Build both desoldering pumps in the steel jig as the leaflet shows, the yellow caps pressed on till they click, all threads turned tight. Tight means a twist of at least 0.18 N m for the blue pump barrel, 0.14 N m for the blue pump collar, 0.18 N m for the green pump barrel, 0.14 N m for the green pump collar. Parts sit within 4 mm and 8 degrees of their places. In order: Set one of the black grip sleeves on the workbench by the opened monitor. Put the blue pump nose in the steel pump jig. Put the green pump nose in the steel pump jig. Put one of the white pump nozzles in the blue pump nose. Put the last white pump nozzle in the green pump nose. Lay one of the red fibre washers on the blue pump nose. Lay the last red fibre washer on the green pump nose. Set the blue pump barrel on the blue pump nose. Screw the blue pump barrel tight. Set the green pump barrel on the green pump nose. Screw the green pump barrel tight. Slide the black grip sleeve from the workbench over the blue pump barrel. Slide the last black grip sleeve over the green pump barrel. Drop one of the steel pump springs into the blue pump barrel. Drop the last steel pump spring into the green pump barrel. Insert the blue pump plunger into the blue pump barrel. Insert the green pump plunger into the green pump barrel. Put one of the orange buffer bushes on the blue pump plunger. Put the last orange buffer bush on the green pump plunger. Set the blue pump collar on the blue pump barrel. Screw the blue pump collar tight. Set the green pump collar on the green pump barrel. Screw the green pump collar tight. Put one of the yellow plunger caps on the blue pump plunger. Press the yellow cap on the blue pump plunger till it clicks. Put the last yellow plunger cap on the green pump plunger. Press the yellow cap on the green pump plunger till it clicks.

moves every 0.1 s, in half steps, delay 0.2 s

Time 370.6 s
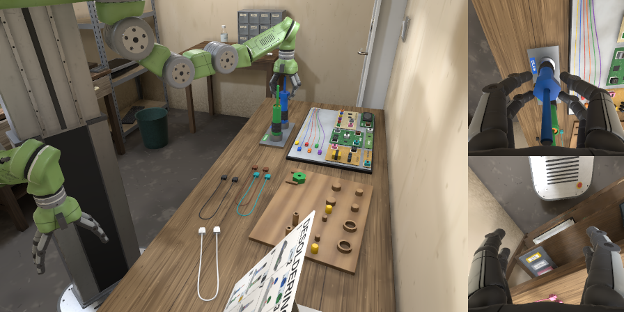C531 R396646389500600500578500562126t518426647i518574647m482574647r482426647e333605427 L550616566500600500587500451053t519535646i518466646m482466646r482534646e486566524

hold
hold
L498474497t500499500m500501500
L497448490t500489499i500515498m500515498r500485498
L498426471503498498500t500498500i500502500m500502500r500498500
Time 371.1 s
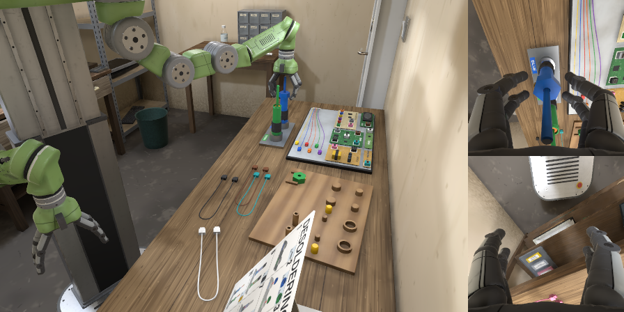C531 R396646389500600500578500562126t518426647i518574647m482574647r482426647e333605427 L550616566500600500587500451058t519537647i518463646m482463647r482537646e486565523

L498416451505498497500t500492499i500511499m500511499r500489499
L498414430505498497500t500502500i500496501m500496501r500504501
L499420416506496499500r500503501
L499434407508496498500
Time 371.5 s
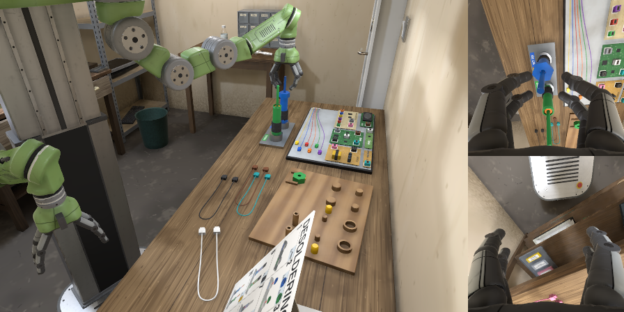C531 R396646389500600500578500562126t518426647i518574647m482574647r482426647e333605427 L550600559502600503588499452043t519530646i518472646m482472646r482528646e485559517

L500448402507496496500m500498500
L499476395507496496500
L499504391510494497500
L499536395508494498500e477530437
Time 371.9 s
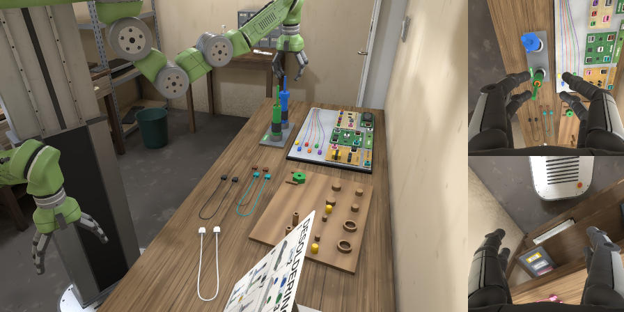C531 R396646388500600500578500562126t518426647i518574647m482574647r482426647e333605427 L550587536506599510589499455049t519533646i518467646m482467647r482533647e481557504

L499556404508496498500e473536444
L499566409508496498500
L499568411507496496500
L499568411507496496500
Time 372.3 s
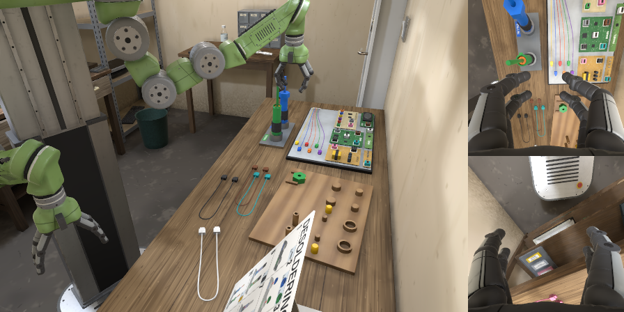C531 R396646388500600500578500562126t518426647i518574647m482574647r482426647e333605427 L550598515507598517591500459050t519533646i518467646m482467647r482533647e476566492

L497570412508496498500
L497568412507496496500
L499568411507496496500
L499568411507496496500
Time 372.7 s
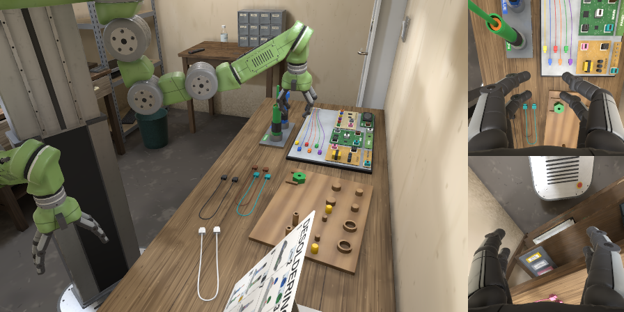C531 R396646388500600500578500562126t518426647i518574647m482574647r482426647e333605427 L551611499509597523592501461050t519533646i518467646m482467647r482533647e472578482

L497570412507496496500
L499566416507496496500
L497560421507496496500
L497546437505498497500
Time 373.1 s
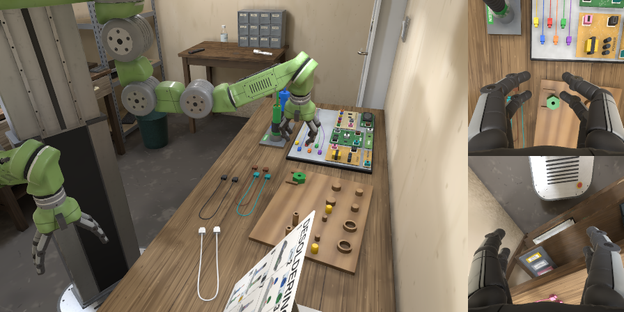C531 R396646388500600500578500562126t518426647i518574647m482574647r482426647e333605427 L551627480510595529593501464050t519533646i518467646m482467647r482533647e471588473

L497532458
L498516480501500497500
L497504495
hold
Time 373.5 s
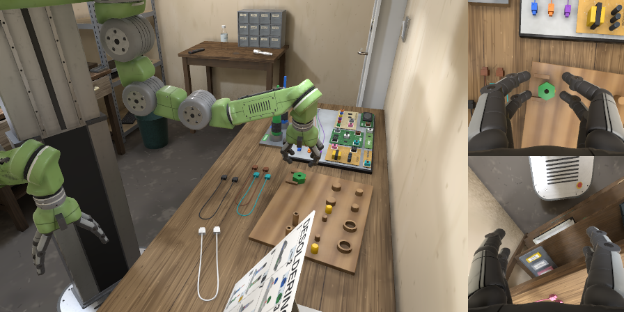C531 R396646388500600500578500562126t518426647i518574647m482574647r482426647e333605427 L551636468511594532594501466050t519533646i518467646m482467647r482533647e471591469

hold
hold
hold
hold
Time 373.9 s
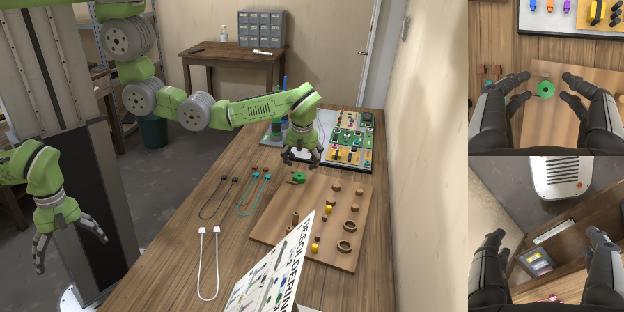C531 R396646388500600500578500562126t518426647i518574647m482574647r482426647e333605427 L551636468512594532594500466050t519533646i518467646m482467647r482533647e471591469

L499498503
hold
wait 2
L497516499
L496534500e497506502
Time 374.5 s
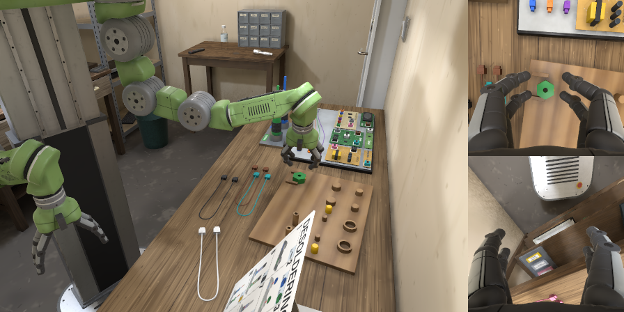C531 R396646388500600500578500562126t518426647i518574647m482574647r482426647e333605427 L551636468512594532594500466050t519533646i518467646m482467647r482533647e471591469

L496542500e495510503
Re500498500 L498540501e497516502
Re502506499 L498532501e498510501
L498518501
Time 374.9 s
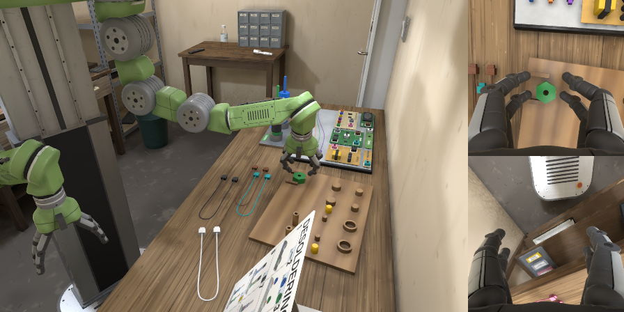C531 R396646388500600500578500562126t518426647i518574647m482574647r482426647e333604427 L551646468512594533594500466050t519533646i518467646m482467647r482533647e470594469

L496508500
hold
hold
hold
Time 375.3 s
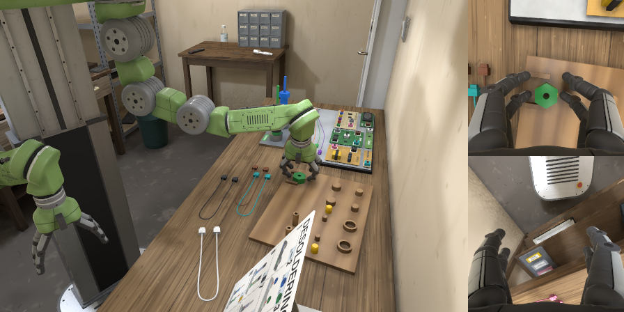C531 R396646388500600500578500562126t518426647i518574647m482574647r482426647e333605427 L551647468512594532594500466050t519533646i518467646m482467647r482533647e469594469

Lt500495500i500505500m500506500r500494500
Lt500490500i500510500m500510500r500490500
Lt500497500i500505499m500505499r500494499
Lt500500501i500501500m500501500r500499500
Lt500497500i500504500m500501500r500499500
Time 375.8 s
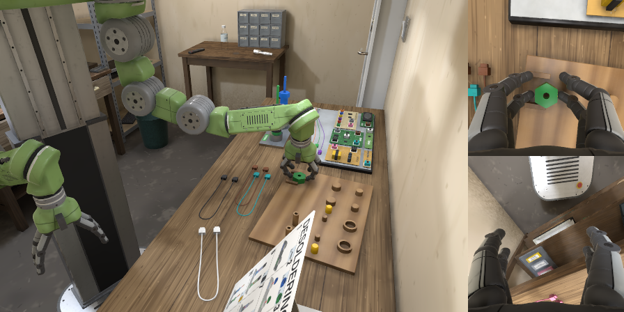C531 R396646388500600500578500562126t518426647i518574647m482574647r482426647e333605427 L551647468512594532594500466036t519526646i518474646m482474647r482526647e469594469

Lt500495499i500507499m500508499r500493499
Lt500490497i500514496m500515496r500485496
Lt500488496i500518494m500521493r500479493
hold
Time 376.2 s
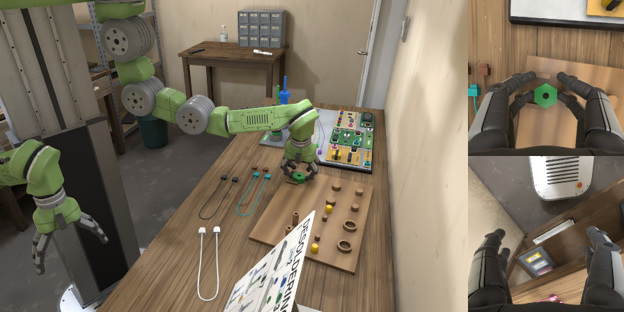C531 R396646388500600500578500562126t518426647i518574647m482574647r482426647e333605427 L551647468512594532594500466021t519520645i518483644m482475646r482525646e469594469

Li500507497
L498490501t500509503i500486505m500503500r500497500
L498478501t500510504
L497458506i500487505m500504500r500496500
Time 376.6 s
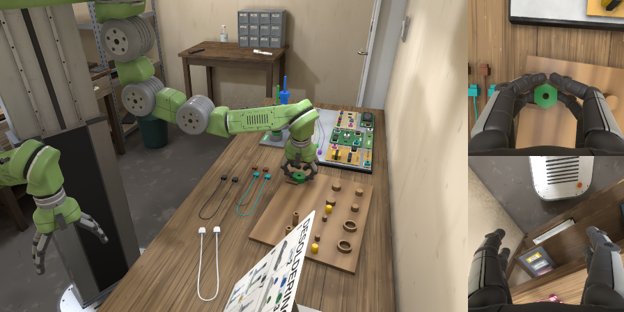C531 R396646388500600500578500562126t518426647i518574647m482574647r482426647e333605427 L551647468512594532594500466008t519515643i518490642m482475646r482525646e469594469

L494436517500502500500m500505500r500495500
L490424535500506500500m500506500r500494500
L486424558500510500500r500493499
L482430574501510502500m500507499e484482529
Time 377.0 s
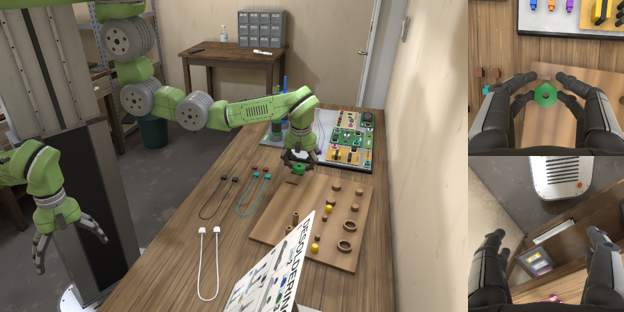C531 R396646388500600500578500562126t518426647i518574647m482574647r482426647e333605427 L550635472513594532593499464029t519523646i518478647m482474648r482526648e468590471

L482432579501512502500m500508498r500492498e483482530
L482432579500512500500e486480528
Re500500500 L480434580500512500500m500509497r500491497e486476528
L480434580501512502500
